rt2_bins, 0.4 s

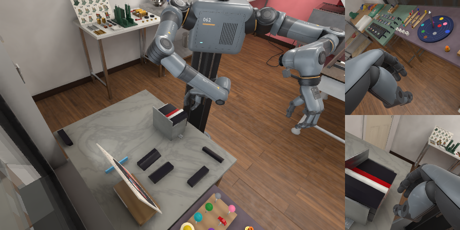R 305 -105 149, 12 -26 -96, -69 -71 11, 26, tips 17 26 123, 25 68 125, 6 68 125, -13 40 67. L 585 259 360, -9 -10 -99, -88 -47 12, 35, tips 16 -21 124, 26 -73 124, 6 -72 125, -13 -41 67. Base. Camera 1127 -202 854, -72 1 -69, -5 100 6

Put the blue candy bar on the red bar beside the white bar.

0 144 101 142 135 127 89 175 128 127 128 128 130 128 128 130 128 128 128 128 128 128 128 128 128 128 162 128 128 128 128 128 128 128 128 128 128 128 128 128 128 128
